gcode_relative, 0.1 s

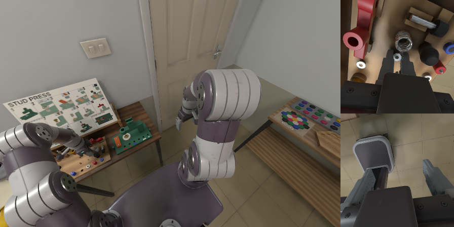R 276 -308 195, 0 0 -100, 0 -100 0, 94. L 501 260 12, 0 0 -100, -98 -18 0, 16. Base. Camera 8 -40 734, 54 -33 -77, -52 -86 0

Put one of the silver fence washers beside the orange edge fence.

T2 G91 G1 X1.1 Y-3.0 Z13.1 A0.0 B0.1 C2.0 S13.3
